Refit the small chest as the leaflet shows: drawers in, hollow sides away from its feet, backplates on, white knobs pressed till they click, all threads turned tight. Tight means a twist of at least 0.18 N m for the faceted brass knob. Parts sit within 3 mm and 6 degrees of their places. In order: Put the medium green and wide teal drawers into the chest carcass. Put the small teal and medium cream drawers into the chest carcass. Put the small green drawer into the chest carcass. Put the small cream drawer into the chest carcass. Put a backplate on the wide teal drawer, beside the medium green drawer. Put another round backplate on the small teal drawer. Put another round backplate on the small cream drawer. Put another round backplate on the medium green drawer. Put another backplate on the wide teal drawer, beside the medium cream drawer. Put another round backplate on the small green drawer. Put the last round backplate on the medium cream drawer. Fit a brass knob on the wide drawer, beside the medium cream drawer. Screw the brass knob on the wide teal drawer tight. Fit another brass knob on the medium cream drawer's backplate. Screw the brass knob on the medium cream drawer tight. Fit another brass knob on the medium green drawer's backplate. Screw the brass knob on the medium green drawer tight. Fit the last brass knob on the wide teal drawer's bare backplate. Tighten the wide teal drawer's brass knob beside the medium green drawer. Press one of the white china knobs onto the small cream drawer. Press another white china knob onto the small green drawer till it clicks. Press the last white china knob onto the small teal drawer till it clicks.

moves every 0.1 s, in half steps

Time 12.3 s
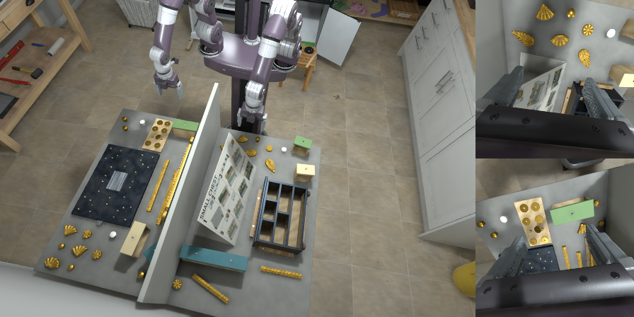C562 R429749469500600501597500477094e453637504 L525750425500600500597500476094e545643469

R502498501 L502498501
R502492501 L501492502
R501478502e500482500 L501480502e500482500
R501462502e500464500 L503464503e500464500
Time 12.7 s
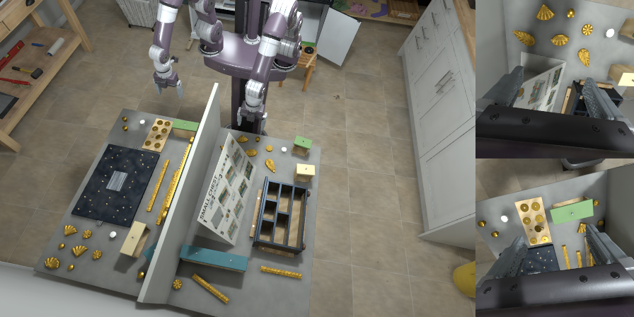C562 R429746468501600501597500477094e454636505 L524747425500600500597500477094e545641470

R502454501e499456498 L503454503e499454498
R503456503e499456498 L502456501e499456498
R503464503e497462495 L501464502e499464496
R501480502 Le499480496
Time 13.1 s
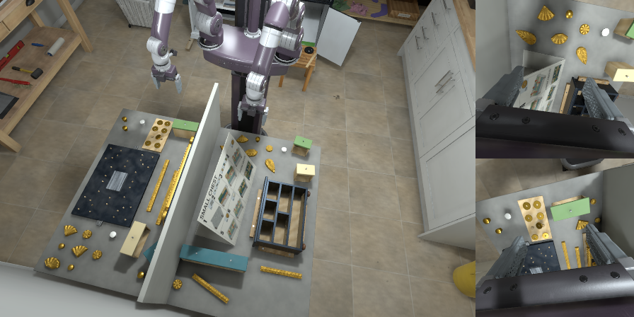C562 R429738469501600501597500477094e453627505 L525739425500600500597500477094e545632469

hold
hold
R502498501 L502496501
hold
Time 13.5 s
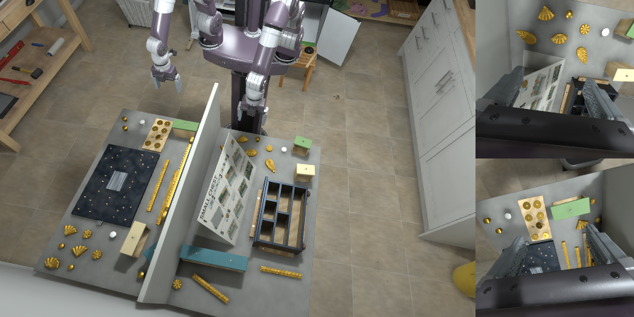C562 R429738468501600501597500477094e453626504 L525739425500600500597500477094e545632469

R502498501500500500460
R510508489500500500460
R516522475500498500460
R521548463498498501465
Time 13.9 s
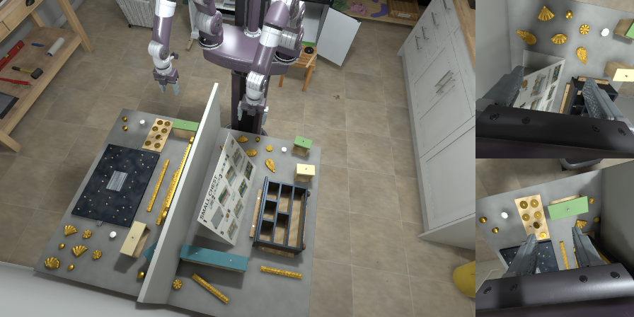C562 R431742465501600501597500478040e453628501 L525739426500600500597500477094e545632469

R524572459498498501500
R523588463498498501500
R519594470498496501500
R515596486498496501500
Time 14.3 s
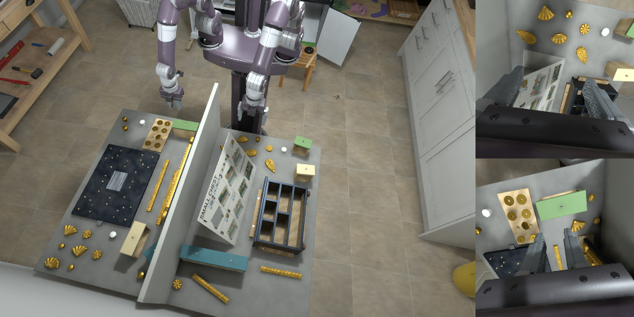C562 R435761457500600501598500480030e450639487 L525739425500600500597500477094e545632469

R515598500498496501500
R519598510498496501500
R524596512496496501500
R521580511
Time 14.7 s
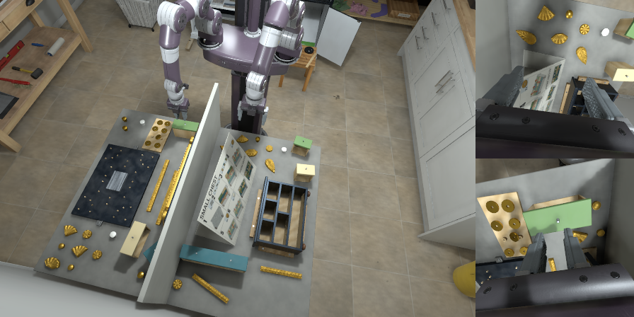C562 R439781459500600500598500482030e447654477 L525739425500600500597500477094e545631469

R517562508498498501500
R510536506
hold
hold
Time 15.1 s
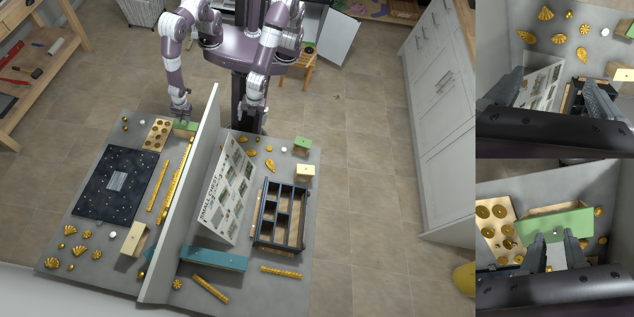C562 R440788460500600500598500483030e446662473 L525739425500600500597500477094e545631469

R501498502
R501500502500500500492
R502512501
R502526501498500501500
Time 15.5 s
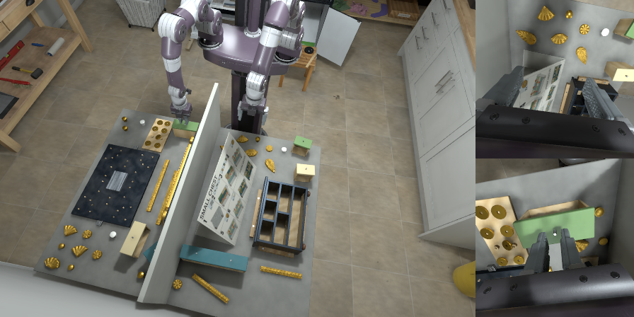C562 R440789460500600500598500483022e446663473 L525739425500600500597500477094e545631469

R502532501
R501526502
R501514502
hold
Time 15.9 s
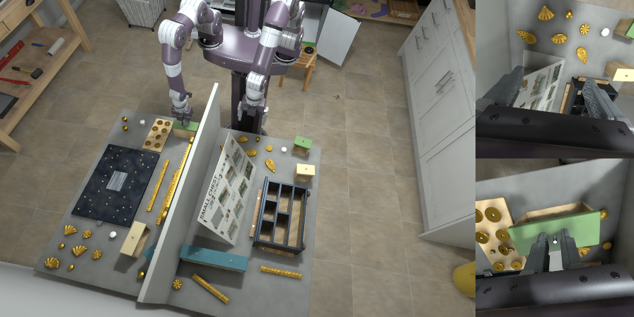C562 R440794460500600499598500483022e445668471 L525739425500600500597500477094e545631469

R503500503
hold
hold
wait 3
R502496501
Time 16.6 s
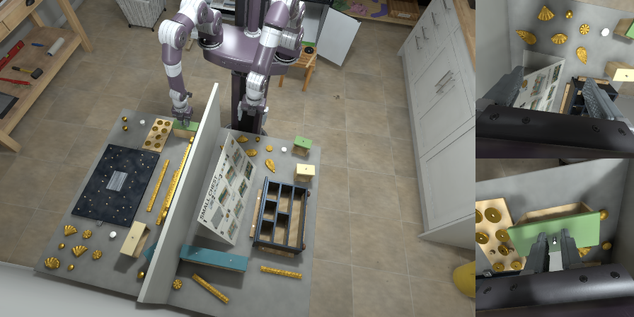C562 R440794460500600499598500483022e445668471 L525739425500600500597500477094e545631469

hold
hold
hold
R501498502500500500478 L501498502500500500480
hold
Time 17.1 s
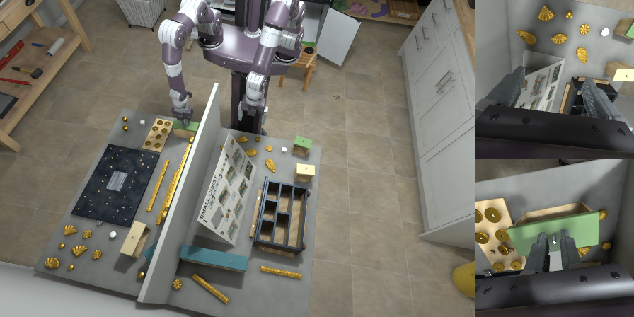C562 R440794460500600499598500483008e445668471 L525739425500600500597500477075e545631469

hold
hold
R502486506500498500500 L511502495500502500500
R500460516500496500500 L528510480500508500500
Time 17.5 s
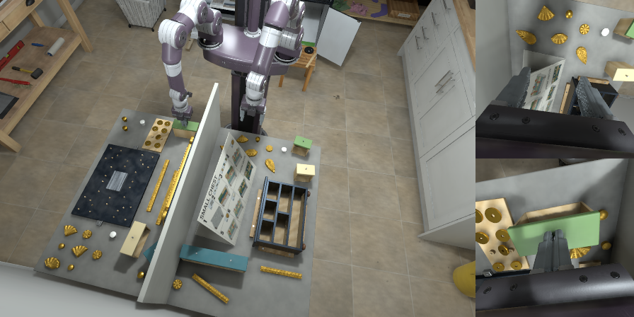C562 R440794460500600500599500483005e445667472 L525739425500600500597500476074e545632469

R497436530500488500500 L541526460500514500500
R496422547500474500500 L547546442499520502500
R493418562500460500500 L548562440499520502500
R492420570502450499500 L549568456498518501500
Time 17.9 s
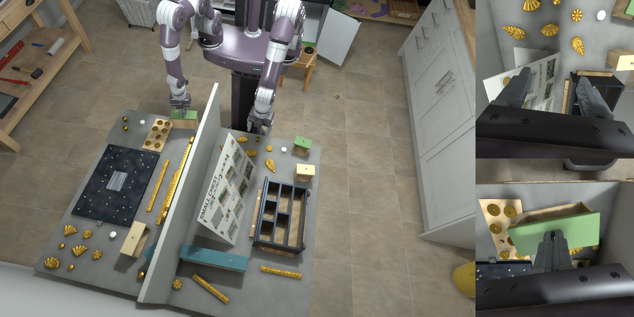C562 R439779468500600499600500500005e446653481 L534748414499600501593501464074e548639459

R491420575502442501500 L541556477498514499500
R489422575502436501500 L523528494
R490426571500434500500
R495432559502436499500
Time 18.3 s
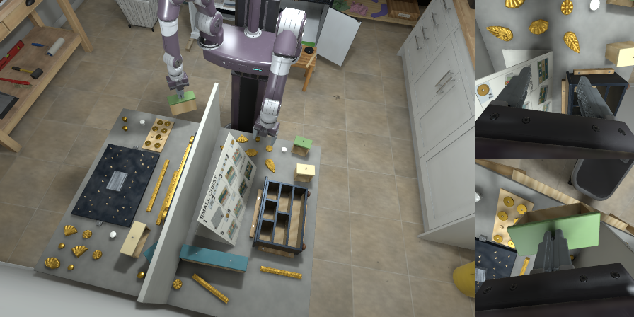C562 R437763483500600499590500543005e447637497 L539756411500600500591500459074e550644454

R498446542502450499500
R501472520502474499500
hold
R502498499501498502500
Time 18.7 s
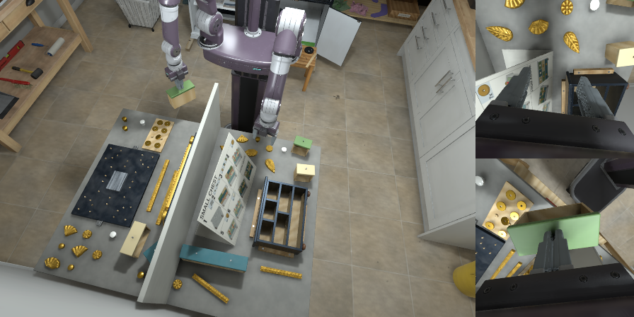C562 R437756488501600500578499563005e449632504 L539756411500600500591500459074e550644454

L501498502
hold
hold
R501498504
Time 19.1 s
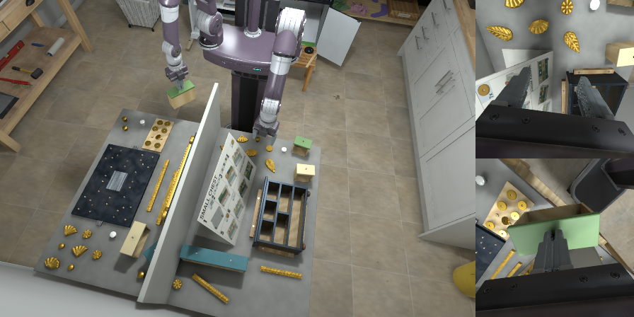C562 R437756488500600500578500563005e450631504 L539756411500600500591500459074e550644454

hold
L502498501
hold
hold
hold
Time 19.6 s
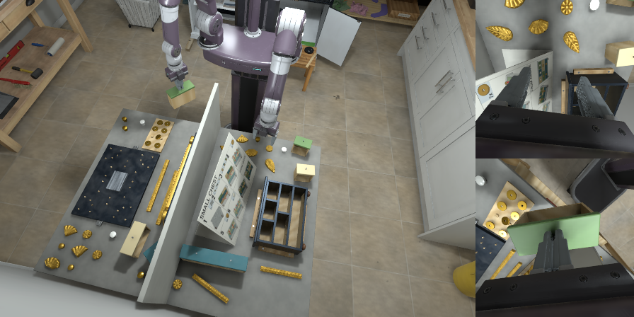C562 R437756488500600500578500563005e450631504 L539756411500600500591500459074e550644454

L501498504 B499502499
B497510494
B493522487
B489535480
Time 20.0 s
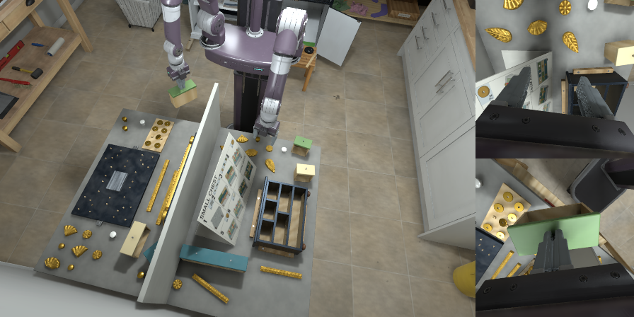C562 R440756490501600500579500561005e453631506 L541756411501600500590499456074e553644454

L515498502501500502500 B485546474
B483554469
B482560466
B481562464
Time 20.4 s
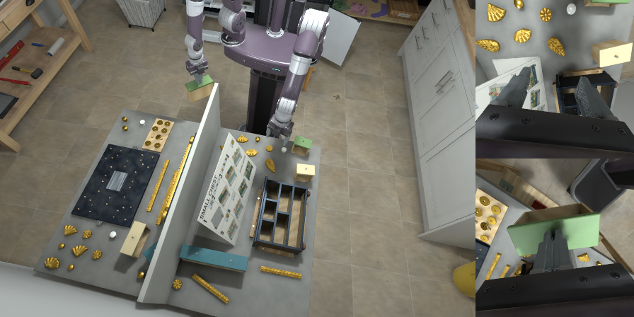C562 R463756500500600499584500554005e474631513 L556755412500600500586500448074e568644452

B481563464
B482560465
B483555468
B485547473
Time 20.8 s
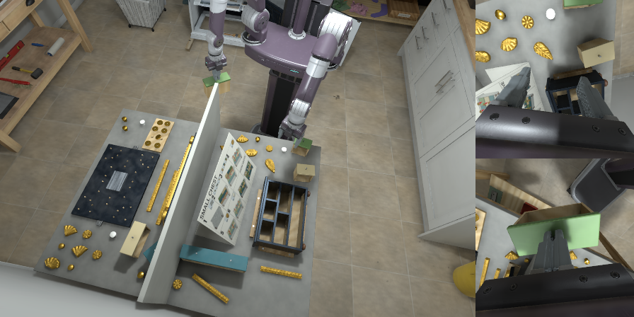C562 R484756506500600500589500545005e497632519 L568756410500600500580500440074e585644449

B488537479
B492526485
B496513492
B497507496
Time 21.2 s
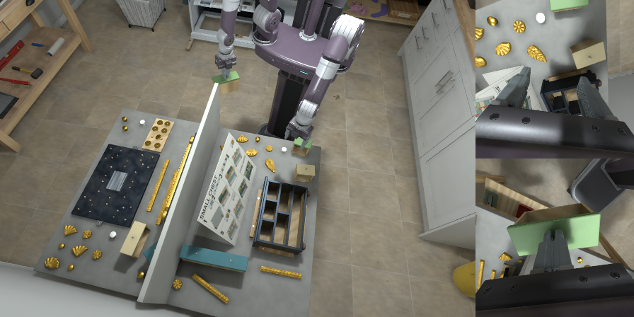C562 R494756508500600500591501542005e509632521 L574756409499600500578501437074e593644447

B495512492
B491525485
B486538477
B482549471
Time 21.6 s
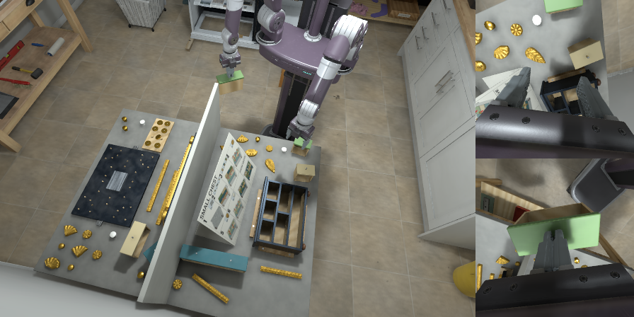C562 R502756512501600500593500537005e519631523 L578755408500600500575500433074e600644446

B480557467
B479561465
B478562463
B479560463
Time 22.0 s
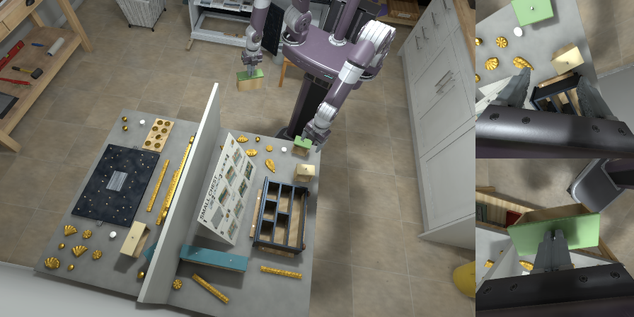C562 R529756516500600500596500527005e543632526 L593756405500600500567500426074e617644441

B481556466
B482550470
B485540476
B489529483
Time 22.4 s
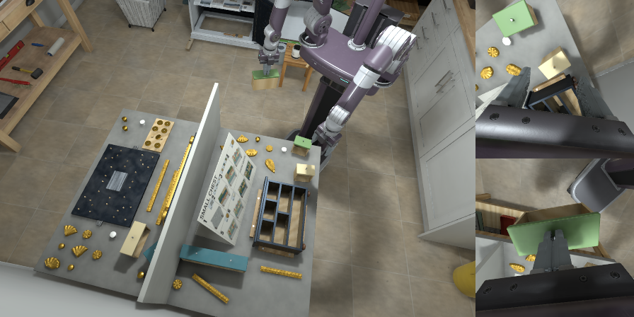C562 R548755517499600500598501519005e565632526 L603756401499600500561501421074e630644435

B494517490
B498508495
B499511493
B498523485
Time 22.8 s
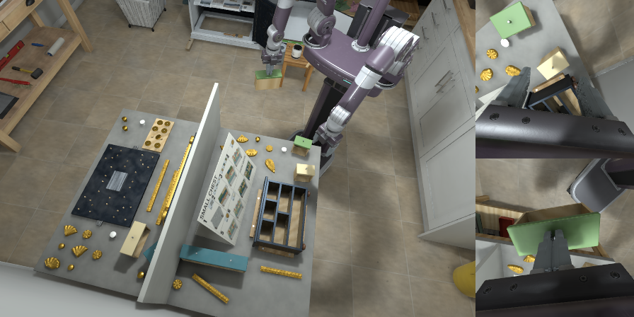C562 R551756518501600499599500517005e570632526 L603755401500600500559500419074e634644433

R509496497500500500500 B497538476
B497549469
B496558464
B495563460
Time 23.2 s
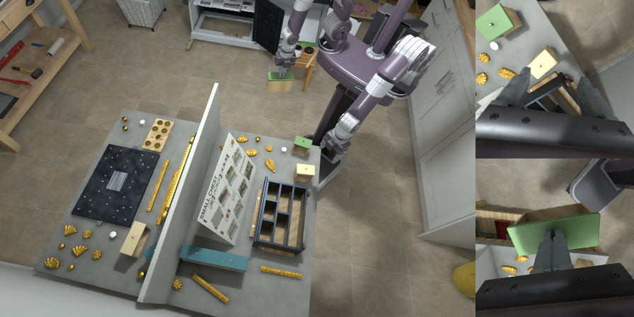C562 R570756513500600500600500508005e586631520 L611755391499600500551501414074e642644422

B495565459
B496562460
R496500505 B497557463
B497549469
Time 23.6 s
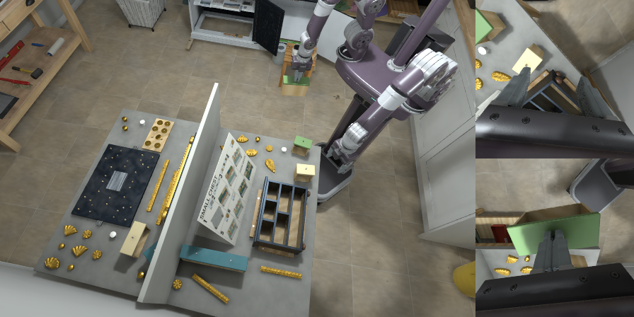C562 R588756506500600500600500496005e606632511 L615756380500600500541500409074e650644407

B497538476
B498525484
B499512492
B500509494
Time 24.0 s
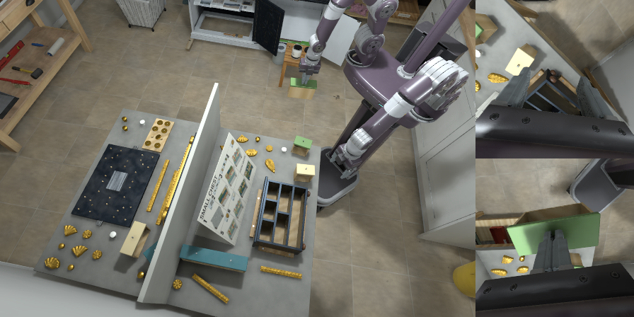C562 R595756502500600500600500492005e615632506 L617756376500600500538501407074e653644400

B502516489
B504531479
B505544471
B506554464
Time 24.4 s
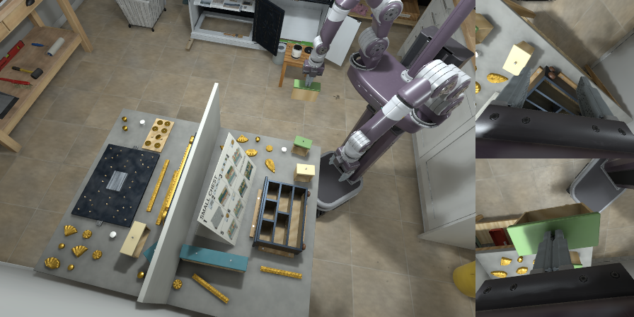C562 R602756497500600499599500485005e622631499 L615755370500600500531500405074e654644392

B507560460
B508564457
B508564457
B508560460
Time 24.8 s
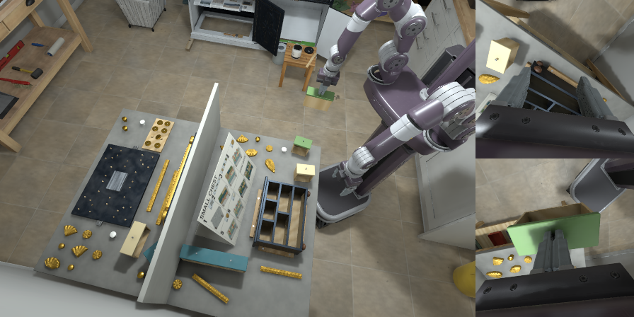C562 R617756483500600500596500473005e635632484 L614756355500600500519500402074e655644373

B507553464
L501498503 B505544470
B503532479
B502518488
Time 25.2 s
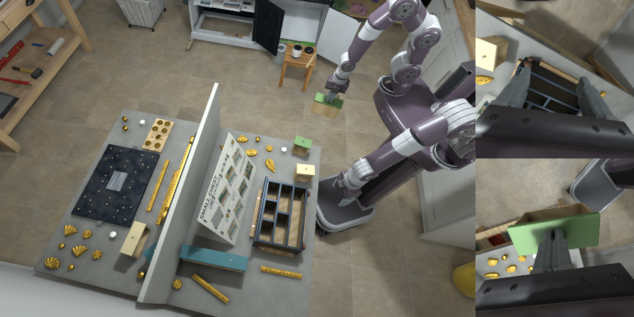C562 R625756472500600500594500466005e644632472 L612756345500600501512501401074e654644360

B502508494
B506510490
B512521480
B519534468
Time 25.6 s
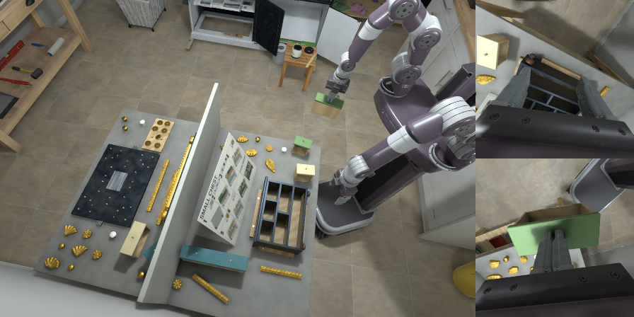C562 R625756473500600498592499462005e645632468 L607755346500600499507499400074e650644356

B525544460
B529551453
B531555449
B532556448
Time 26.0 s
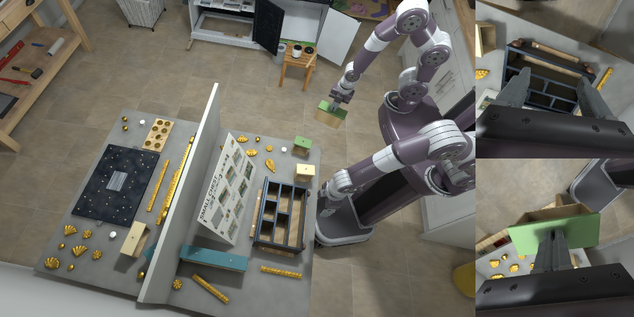C562 R626756456500600500586500450005e646631453 L591756333500600501494501400074e636644341

B531553450
B528547455
B523539462
B517530472
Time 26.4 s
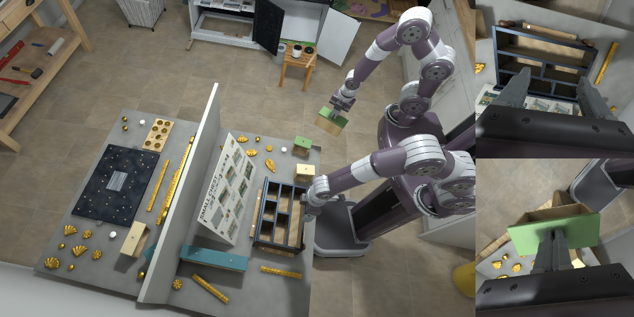C562 R625756446500600500579500439005e645632439 L575756328500600501481501402074e620644330

B510518484
B505508493
B506508493
B513517485
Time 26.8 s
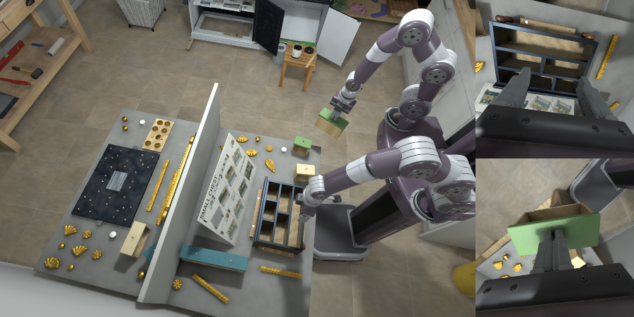C562 R626756445500600499577500437005e644631436 L572755329500600500478500402074e616644327

B523528476
B531537469
B537544463
B540549459
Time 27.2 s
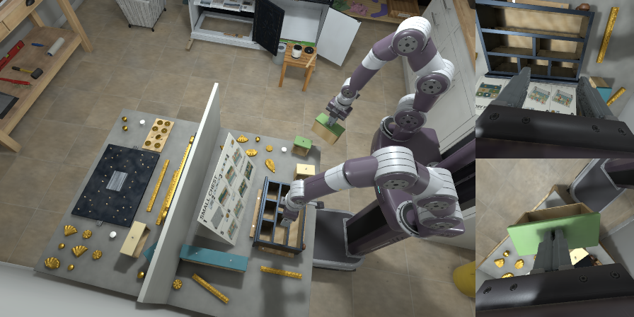C562 R618756434500600500571500430005e637631425 L553756323500600501469501405074e599644319

B541550457
B540549458
B538545461
B533539466
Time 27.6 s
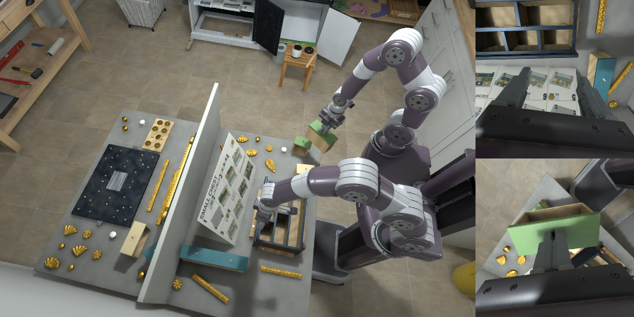C562 R608756423500600500562500422005e626632412 L531756321500600500458500409074e576644311

B526532472
B518523480
B510512490
hold
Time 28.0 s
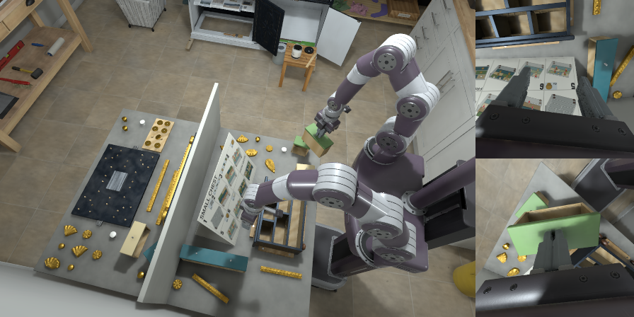C562 R604756419500600500558500419005e620631406 L521756321500600501454501411074e564644309

hold
hold
hold
hold
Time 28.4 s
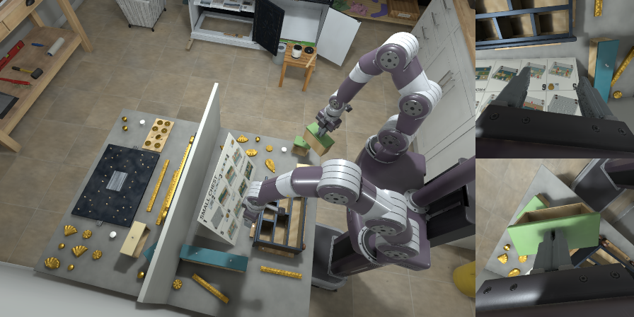C562 R605756420500600499558500419005e620632406 L523755322500600500454500411074e564644309

hold
hold
hold
hold
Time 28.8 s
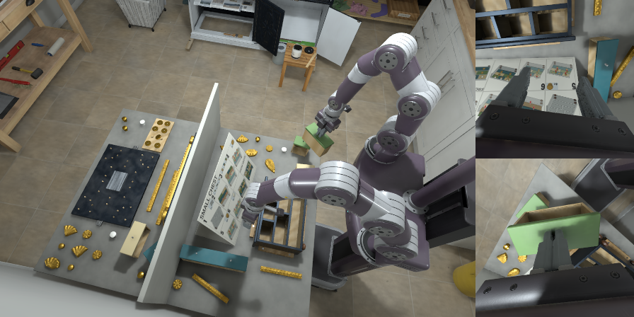C562 R604756420500600500559500419005e620632406 L522756322500600500454500411074e564644309

hold
L492506475500496500500
L480516450500490500500
L467534431500486500500
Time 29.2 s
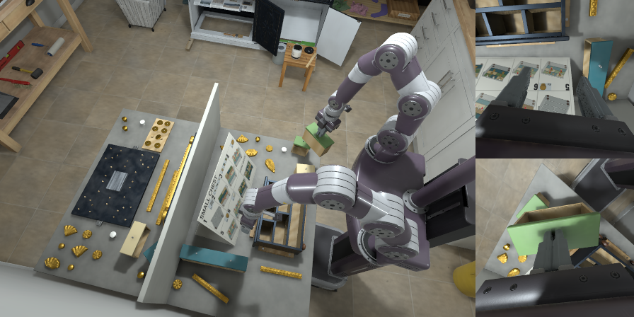C562 R604756420500600499558500419005e620632406 L520758315500600500458500409074e562645306

L457552426500484500500
L446562429500482500500
L436562437498482501500
L427560444499484503500
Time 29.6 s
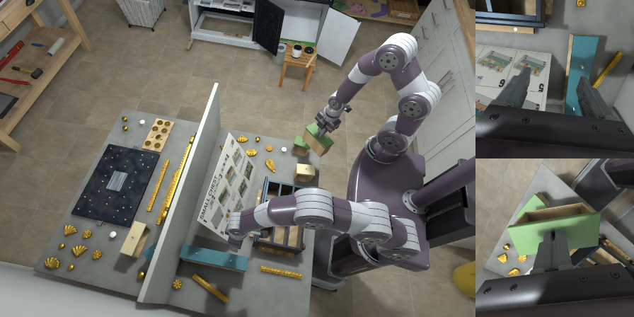C562 R604756420500600500558500419005e620632406 L507771301501600500469501405074e552657298

L421558452499484503500
L417558457499484503500
L419560463499486503500
L436558472501490502500
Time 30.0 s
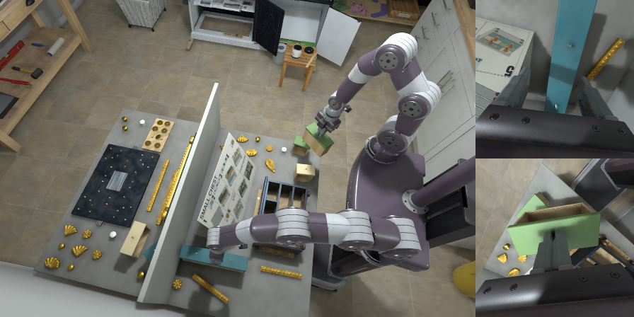C562 R604756420500600500558500419005e620631406 L491783293501600500479500402074e544678293

L457552482501492502500
L476532491
hold
hold
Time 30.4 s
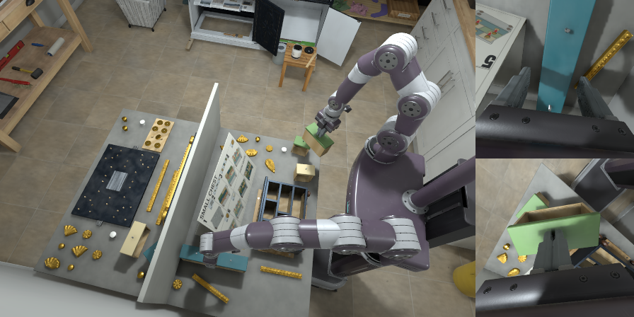C562 R604756420500600500558500419005e620631406 L486789291501600500482501402074e542690291

hold
hold
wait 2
L503498501
hold
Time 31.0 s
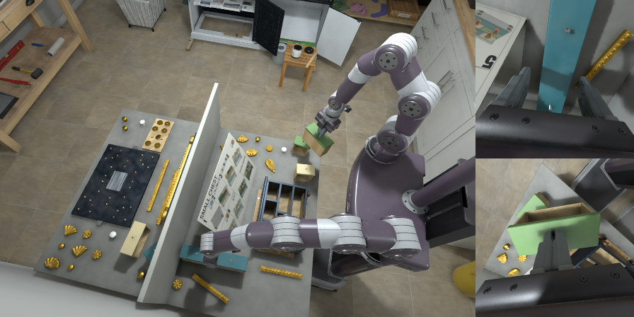C562 R604756420500600500558500419005e620632406 L486789291500600500482500402074e542690291

hold
hold
L498512494
L495528491
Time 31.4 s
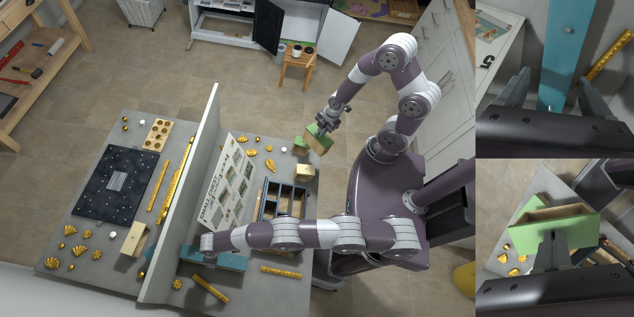C562 R604756420500600500558500419005e620631406 L486791291501600500482500402074e541691291

L498534492499500503500
L499530498499500503500
L503518501
hold
